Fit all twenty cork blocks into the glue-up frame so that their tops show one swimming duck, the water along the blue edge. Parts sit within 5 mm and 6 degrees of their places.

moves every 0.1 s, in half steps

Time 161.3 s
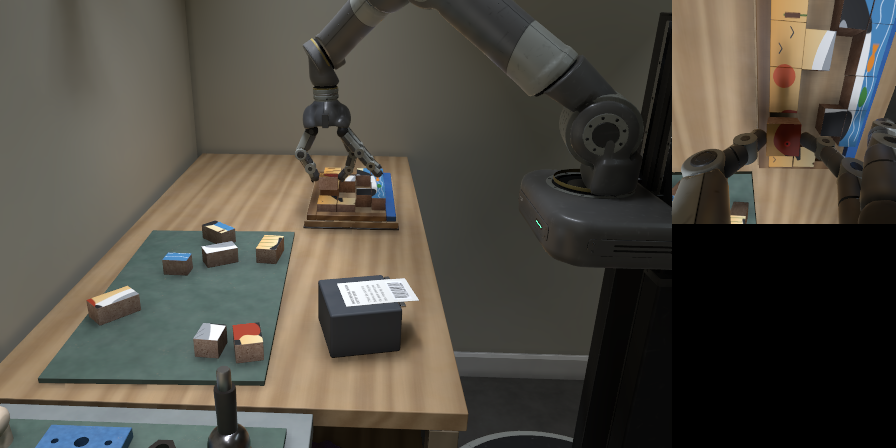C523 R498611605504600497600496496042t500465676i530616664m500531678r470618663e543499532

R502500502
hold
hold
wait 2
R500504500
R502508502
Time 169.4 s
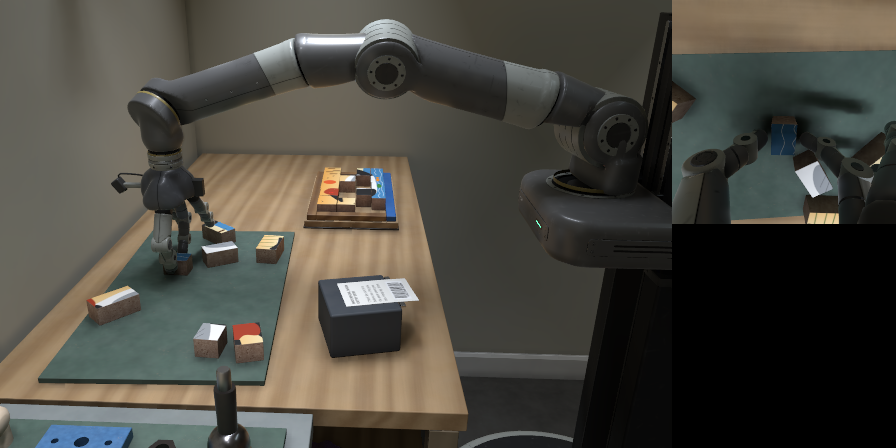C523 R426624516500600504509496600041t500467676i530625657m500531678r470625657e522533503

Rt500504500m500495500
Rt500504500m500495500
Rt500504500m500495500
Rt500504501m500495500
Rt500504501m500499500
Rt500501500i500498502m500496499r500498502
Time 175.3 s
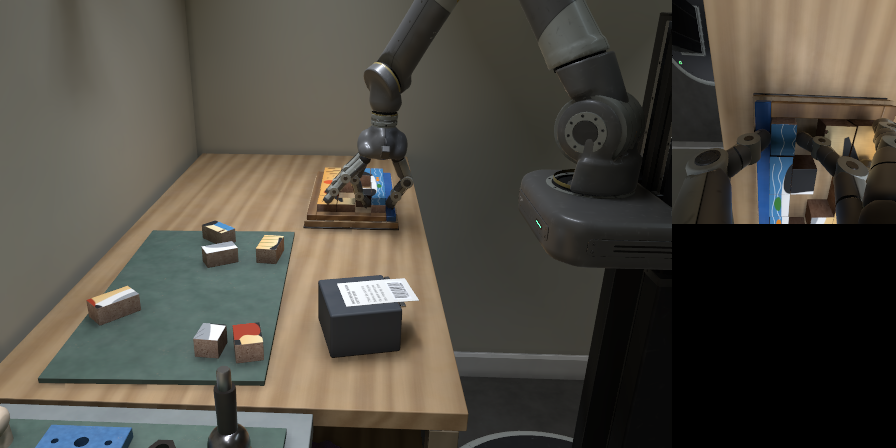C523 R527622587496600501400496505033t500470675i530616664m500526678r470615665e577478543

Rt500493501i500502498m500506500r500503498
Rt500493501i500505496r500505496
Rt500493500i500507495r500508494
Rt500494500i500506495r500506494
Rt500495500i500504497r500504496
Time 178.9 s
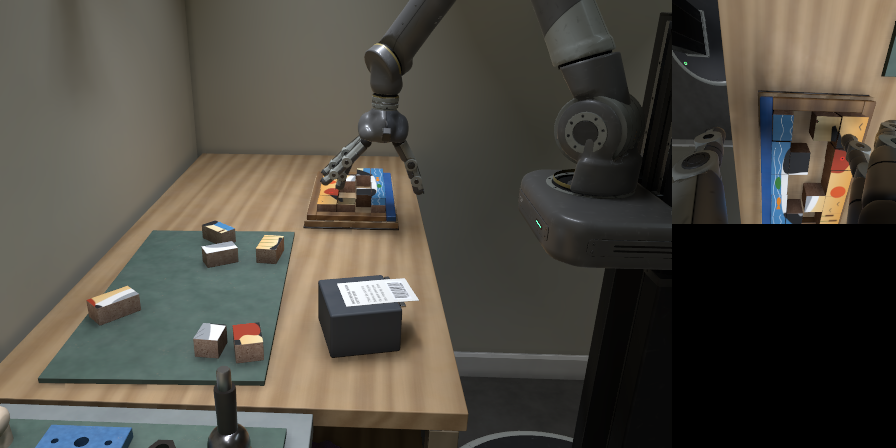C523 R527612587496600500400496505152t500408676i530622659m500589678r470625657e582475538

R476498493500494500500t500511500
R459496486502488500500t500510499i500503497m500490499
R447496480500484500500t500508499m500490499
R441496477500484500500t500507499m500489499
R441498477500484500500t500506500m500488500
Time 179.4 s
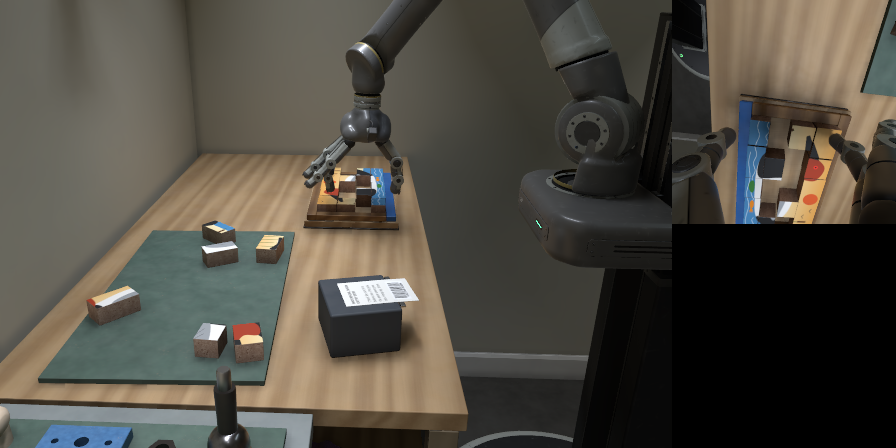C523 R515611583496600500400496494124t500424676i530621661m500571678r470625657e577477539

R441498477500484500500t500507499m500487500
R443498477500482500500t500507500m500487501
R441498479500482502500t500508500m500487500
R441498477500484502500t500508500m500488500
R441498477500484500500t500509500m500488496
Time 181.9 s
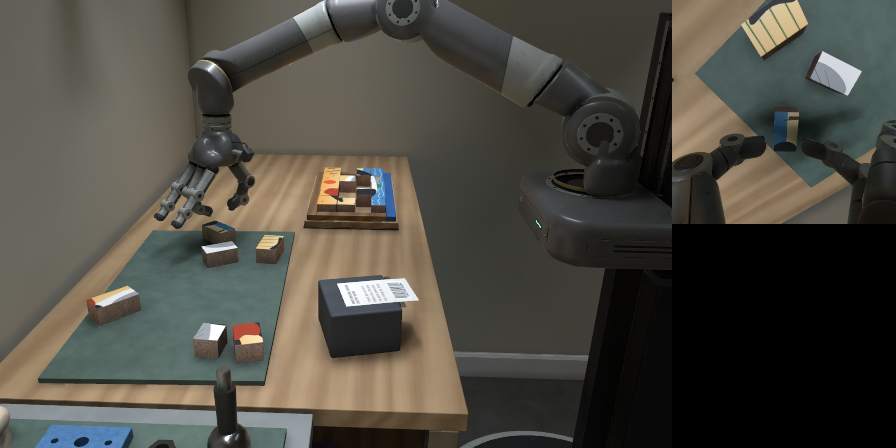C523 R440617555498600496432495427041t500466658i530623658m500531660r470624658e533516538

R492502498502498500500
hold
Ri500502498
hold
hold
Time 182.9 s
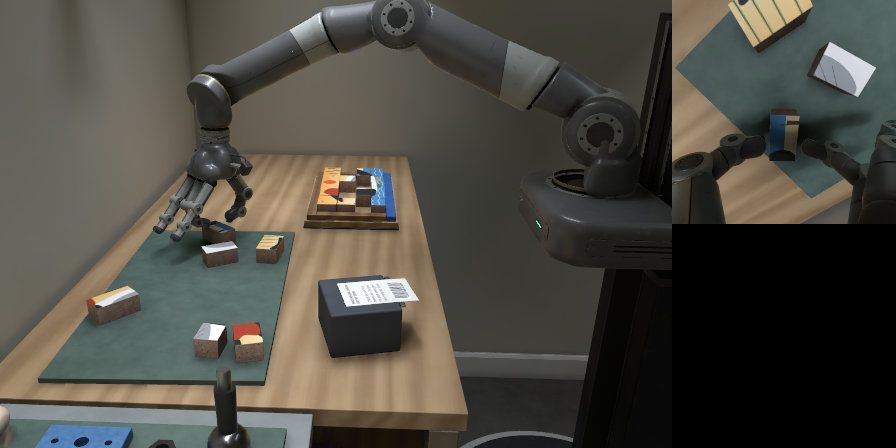C523 R439625554497600496433495426041t500466658i530623659m500531660r470623658e531520538

R500514502
hold
hold
hold
Rt500506500i500502498m500495500
hold
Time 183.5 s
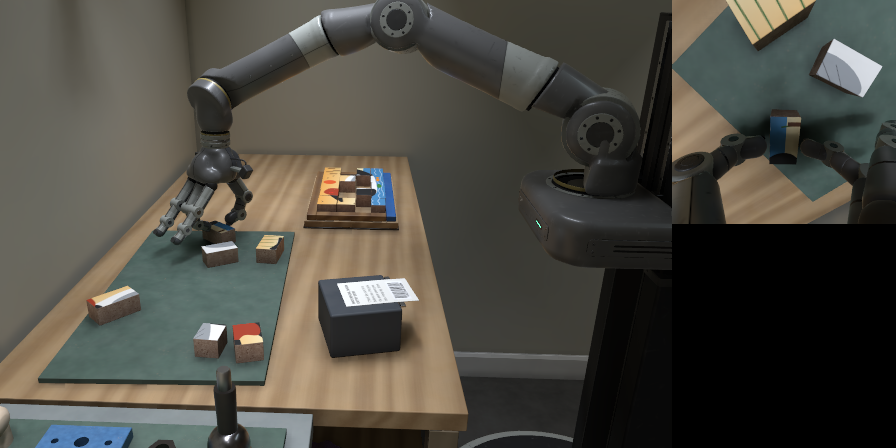C523 R439626555497600496433495426040t500467658i530623659m500530660r470623658e531521538

Rm500495500
Rt500504500m500495500
Rm500495500
Rt500503500m500495500
Rt500499499i500502498m500498499r500501499
Ri500500499r500499501
Ri500499501r500498502
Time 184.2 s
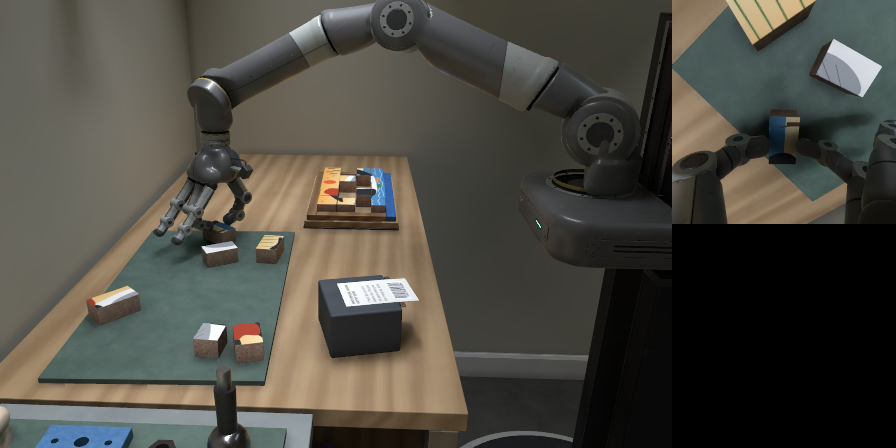C523 R439626555497600496433495426029t500472658i530622660m500524661r470623659e531521538

Rt500502499m500497499r500498502
Ri500501499r500498502
hold
hold
R500498498i500498501
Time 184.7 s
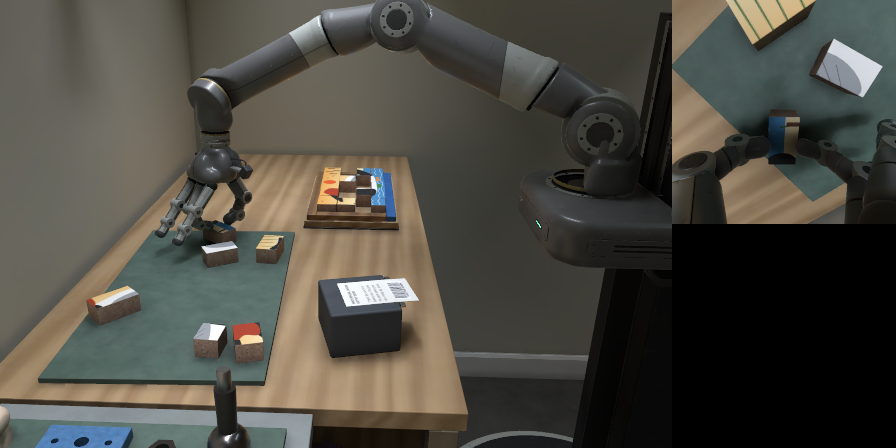C523 R439626555497600496433495426029t500472658i530620661m500524660r470620661e531521538

R500492498i500497502r500499500
R500480500i500496503
R502468502
R508452504500504500500r500497502
R518444507502506500500
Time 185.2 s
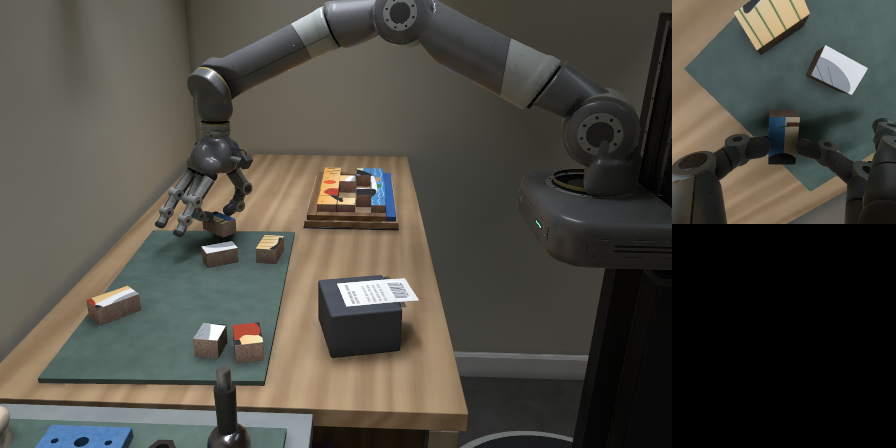C523 R439619555497600496432495427029t500472658i530616664m500524660r470618662e533517538

R535452516502512498500
R557470525502518496500
R578484538502524496500
R596490544502530496500
R604492547502534494500
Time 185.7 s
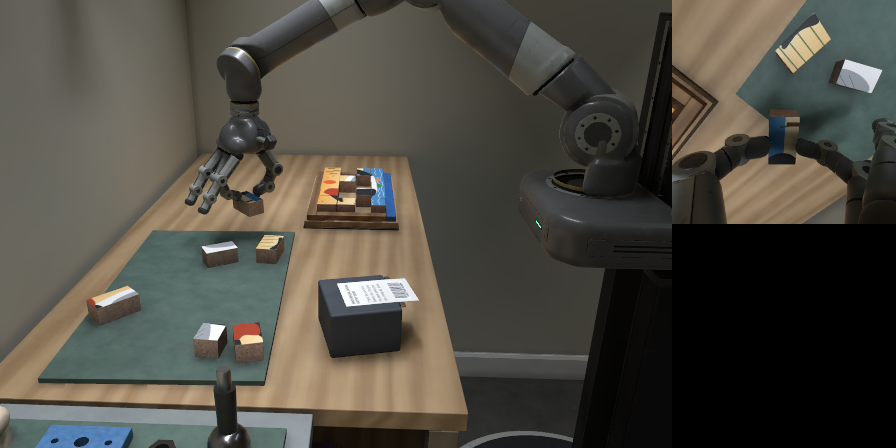C523 R454612562498600499421498439029t500472658i530615664m500524660r470616664e544501539

R602494547502534494500
R602498547502532492500
R604498547502532492500
R602500547502534494500
R602502549502534494500
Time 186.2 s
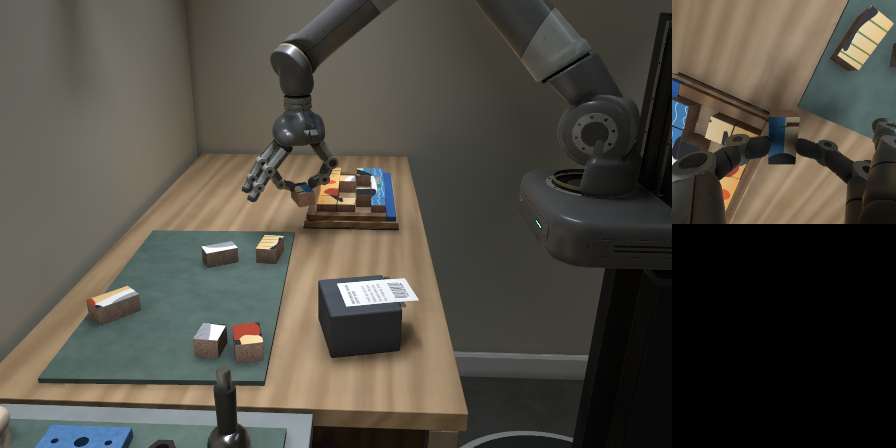C523 R483611575502600501406503467029t500472658i530615664m500524660r470616664e558488539

R602504549500532492500
R600504547500532492500
R588506540500528494500
R575506533500524494500
R555504526500518494500
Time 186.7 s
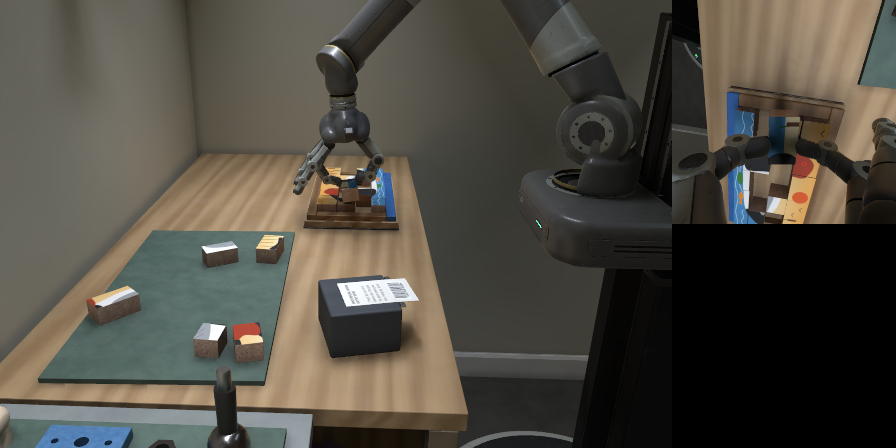C523 R511612588508600500400508498029t500472658i530615664m500524660r470616664e567482541

R539502520500512496500
R524502511500508498500
R514502507500504498500
hold
hold
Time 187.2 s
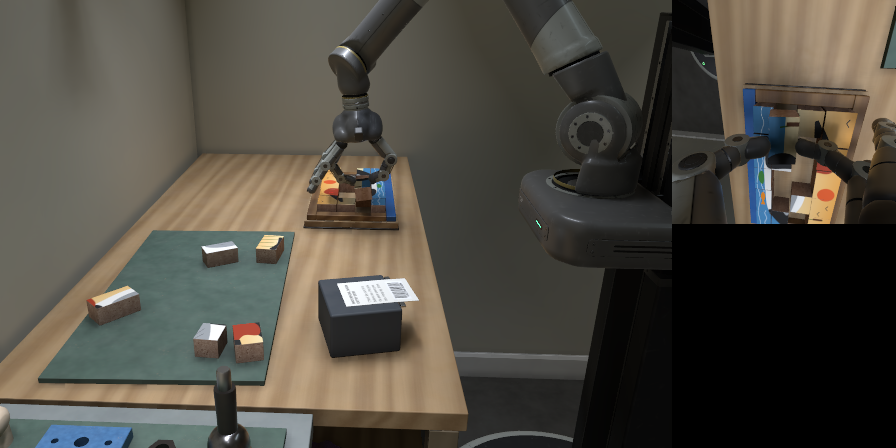C523 R517613591510600500401510505029t500472658i530615664m500524660r470616664e569482541

R500498500
hold
R500500500
R498504500
R498508500
R498510500
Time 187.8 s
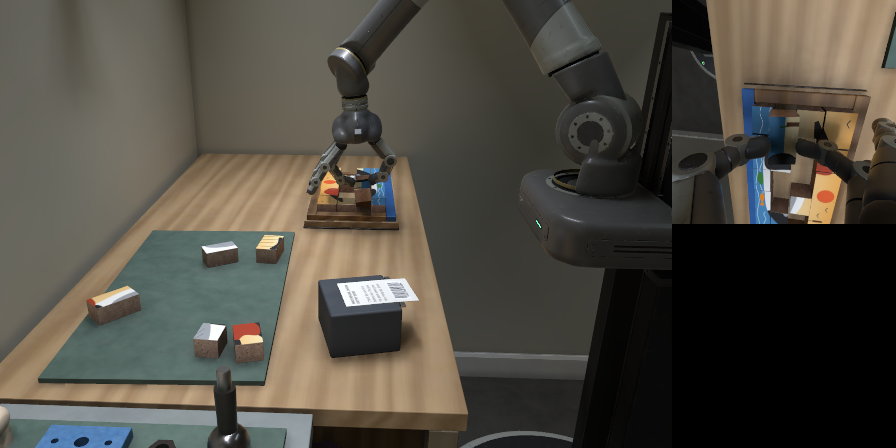C523 R517614591510599500401510505029t500472658i530615664m500524660r470616664e568482542

R500512500
R498508502
R498504504498500502500
R502504504500500510500
R506508500501500518500
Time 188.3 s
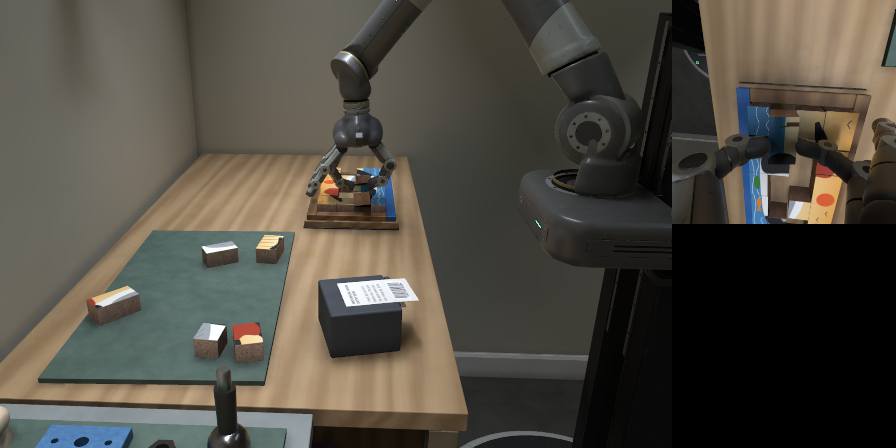C523 R517616592505600499400505505029t500472658i530615664m500524660r470616664e569482543

R508510498501500520500
R508514498501500518500
R504510500
R500504500500500504500
hold
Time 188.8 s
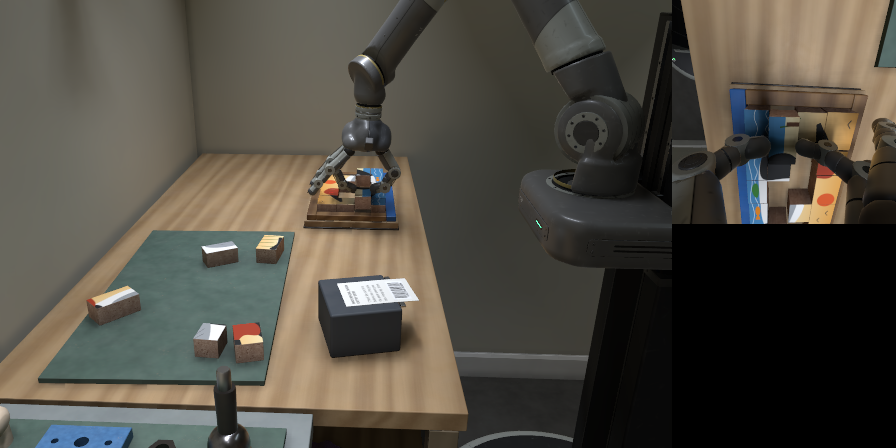C523 R518618591495600500400495505029t500472658i530615664m500524660r470616664e574480544

R500500500
hold
R502504498
R502510498
R500514498
R500514498
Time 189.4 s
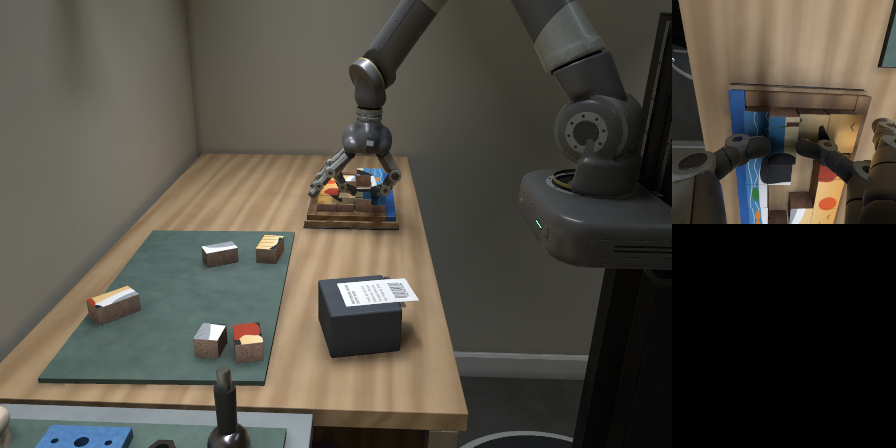C523 R518620591495600500400495505029t500472658i530615664m500524660r470616664e573481545

R500510498
R500504500
R500502500
hold
hold
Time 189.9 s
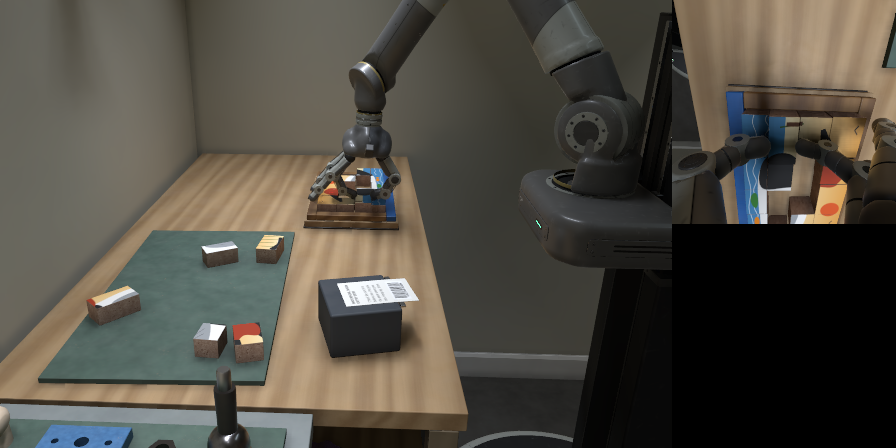C523 R518622591495600500400495505029t500472658i530615664m500524660r470616664e572481545

hold
Rt500501500m500498499
R500502500t500501500m500499500
Rt500498500m500502500
Rt500497500m500503500
Rt500495500m500505500
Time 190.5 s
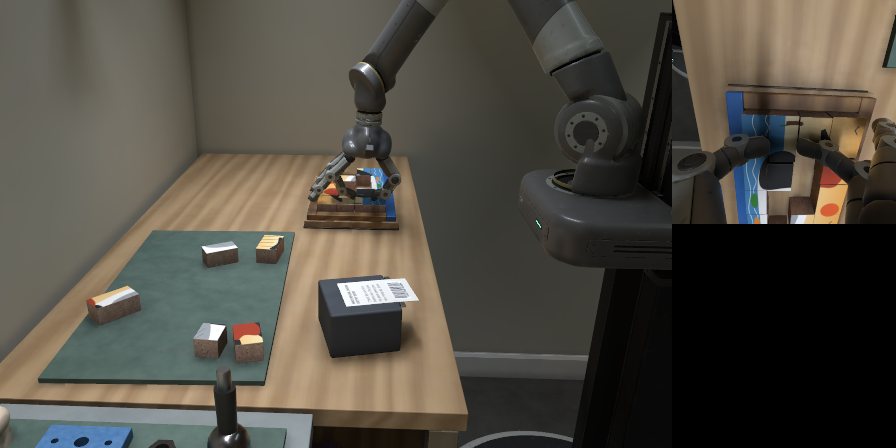C523 R518622591495600500400495505032t500470658i530615664m500526660r470616664e572482545

hold
R502500500t500496500
Rt500497500
hold
Rt500498501
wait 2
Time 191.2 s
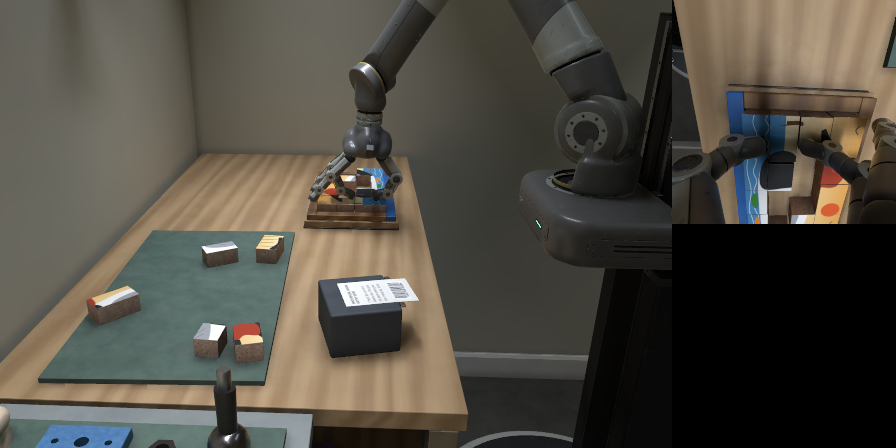C523 R518622591495600500400495505040t500466658i530615664m500529661r470616664e572481545

R494474496500502500500t500498501i500503498m500502500r500502498
R485450487500506500500i500506496r500506496
R469454473500512500500t500501500i500507494r500507495
R454474460500518498500i500505495r500506495
R434486445498526498500i500504496
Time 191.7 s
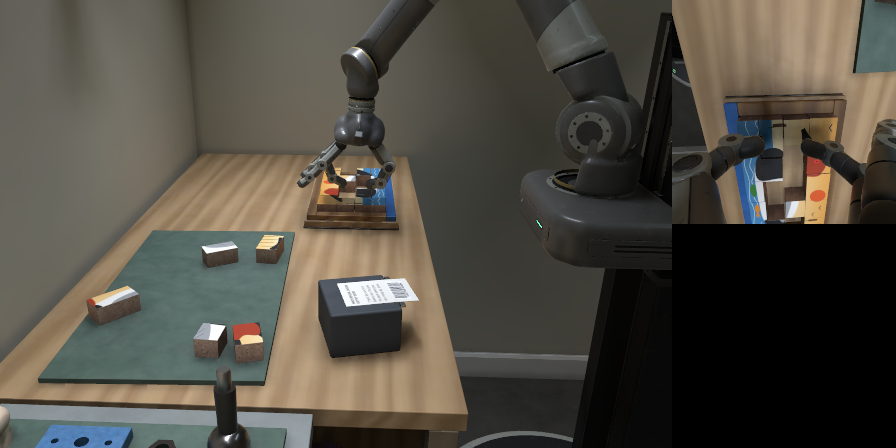C523 R513614587495600500401495512043t500465658i530620661m500531661r470623659e573479539

R421492432498532500500t500502500i500505496r500503497
R415494426500534500500
R415494426500534500500i500505496r500505496
R417498426500534500500r500505496
R415500426500534500500
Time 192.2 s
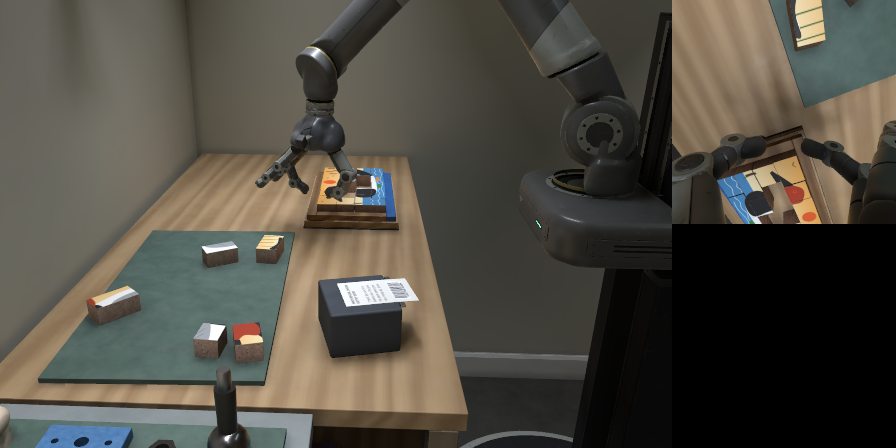C523 R489612566496600501411496545041t500467658i530624658m500531661r470623658e561482529

R415502426500534500500i500501499r500501499
R415504426500534500500r500501499
R417508428500534502500i500502498
R415510426500534502500r500502498
R415512426500534500500
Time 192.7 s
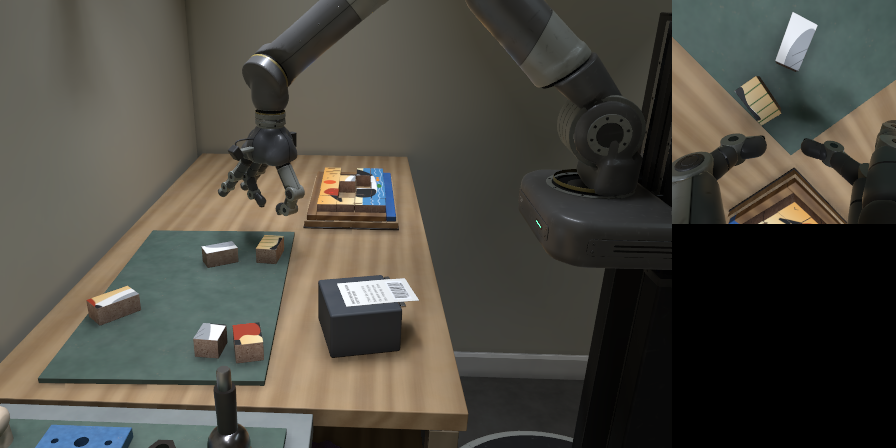C523 R466613546497600502430496572041t500467658i530623659m500531661r470623659e547492518

R417514428500532500500
R427514439502528502500i500503497
R438514447500524502500r500503497
R454510460500518502500
R467508472500514502500
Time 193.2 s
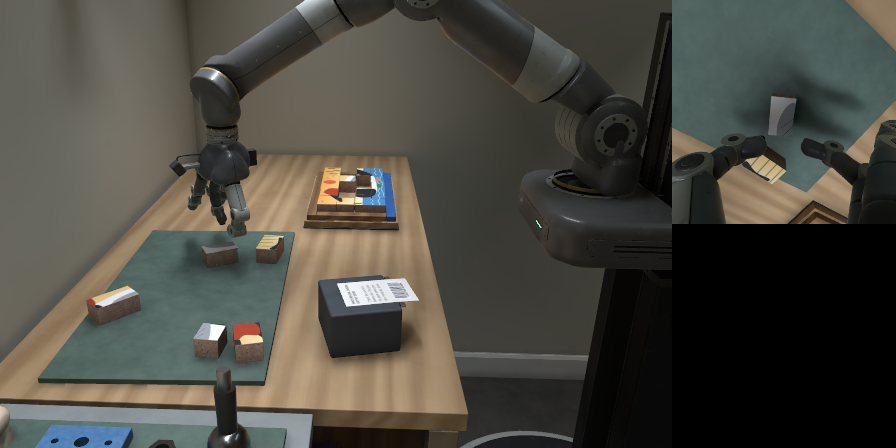C523 R447617530499600503451496587041t500467658i530622659m500531661r470623659e535505508

R481504483500508502500
R488502491
hold
R498500500
hold
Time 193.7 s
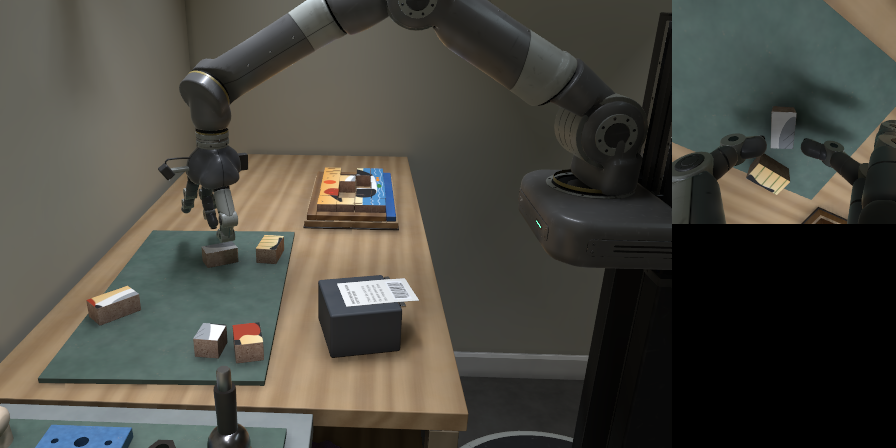C523 R444618527498600503454496589041t500467658i530622659m500531661r470622659e534507507

R502500500500502500500
hold
hold
R500512500
R500526500
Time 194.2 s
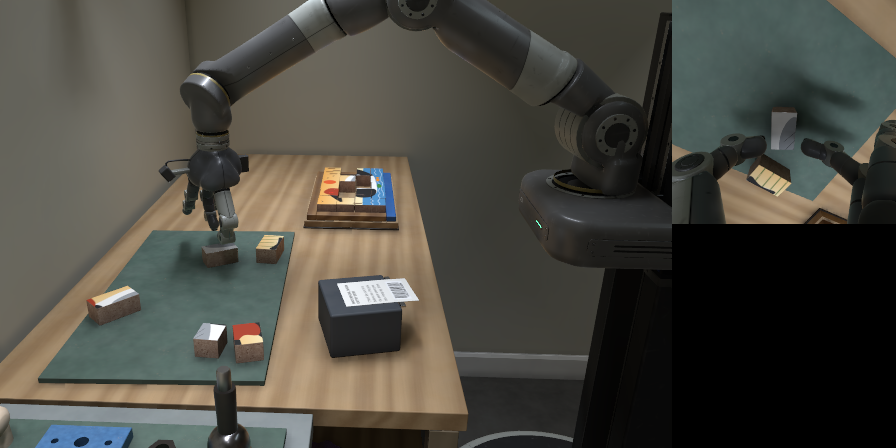C523 R444620527498600503455496589041t500467658i530622659m500531661r470622659e533507507

R500534500
R500532500
R500524500
R500514500
R500506500
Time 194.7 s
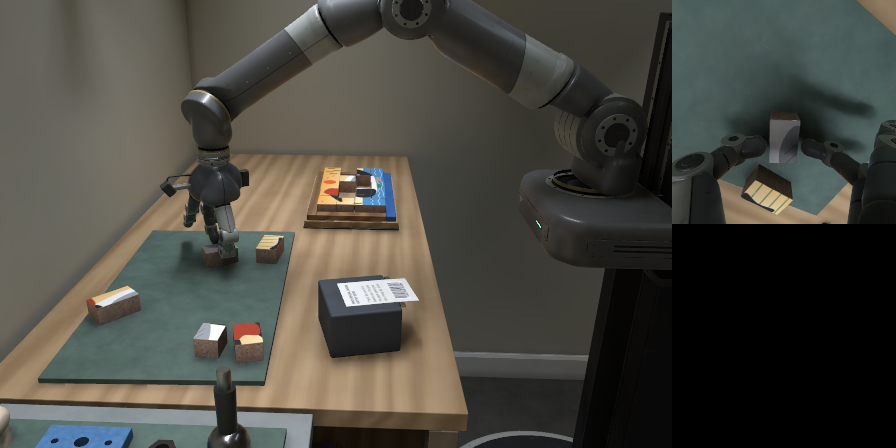C523 R444626527498600503455496589041t500467658i530622659m500531661r470622659e531511507

hold
hold
Rt500506500i500502498m500494500r500502498
hold
hold
Rt500503499i500503497m500494499
